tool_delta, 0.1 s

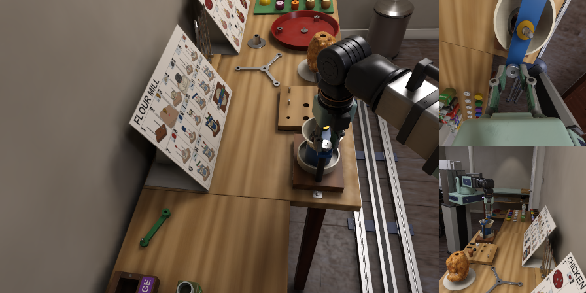R 182 598 495, 0 100 1, 99 0 15, 26. Camera 779, -8 76 64, 99 11 0

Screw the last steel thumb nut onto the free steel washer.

R500500502500500570492
